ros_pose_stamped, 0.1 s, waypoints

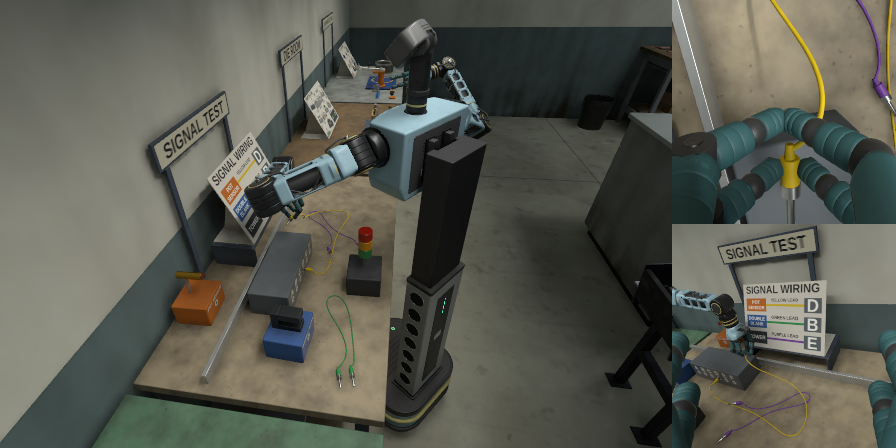R 397 -367 543, 37 92 -16, 89 -40 -21, 112, tips 19 -66 131, 19 66 131, -19 66 131, -19 -66 131. L 404 243 175, 7 -13 -99, -89 -46 -1, 0, tips 19 5 130, 19 -6 130, -19 -8 130, -19 16 130. Base. Camera -585 911 973, 60 -54 -59, -68 -73 -3
right_pose: {position: {x: 0.3975, y: -0.3668, z: 0.5426}, orientation: {x: -0.674, y: -0.356, z: -0.494, w: 0.418}}
right_gripper: {position: 0.1117}
right_thumb: {thumb_x: 0.0186, thumb_y: -0.0659, thumb_z: 0.1312}
right_index: {index_x: 0.0186, index_y: 0.0657, index_z: 0.1312}
right_middle: {middle_x: -0.0186, middle_y: 0.0657, middle_z: 0.1312}
right_ring: {ring_x: -0.0186, ring_y: -0.0657, ring_z: 0.1312}
left_pose: {position: {x: 0.4041, y: 0.2434, z: 0.1750}, orientation: {x: 0.852, y: -0.518, z: 0.066, w: 0.036}}
left_gripper: {position: 0.0000}
left_thumb: {thumb_x: 0.0186, thumb_y: 0.0050, thumb_z: 0.1298}
left_index: {index_x: 0.0186, index_y: -0.0056, index_z: 0.1299}
left_middle: {middle_x: -0.0186, middle_y: -0.0076, middle_z: 0.1300}
left_ring: {ring_x: -0.0186, ring_y: 0.0162, ring_z: 0.1304}
base: {forward: 0.0000, left: 0.0000, turn_left: 0.000}

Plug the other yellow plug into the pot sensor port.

right_pose: {position: {x: 0.3978, y: -0.3666, z: 0.5425}, orientation: {x: -0.675, y: -0.356, z: -0.494, w: 0.417}}
left_pose: {position: {x: 0.3669, y: 0.2962, z: 0.1780}, orientation: {x: 0.788, y: -0.611, z: 0.060, w: 0.046}}
left_gripper: {position: 0.0004}
left_thumb: {thumb_x: 0.0186, thumb_y: -0.0055, thumb_z: 0.1245}
left_index: {index_x: 0.0186, index_y: 0.0113, index_z: 0.1204}
left_middle: {middle_x: -0.0186, middle_y: 0.0099, middle_z: 0.1211}
left_ring: {ring_x: -0.0186, ring_y: -0.0028, ring_z: 0.1223}
base: {forward: -0.0001, left: -0.0001, turn_left: 0.001}
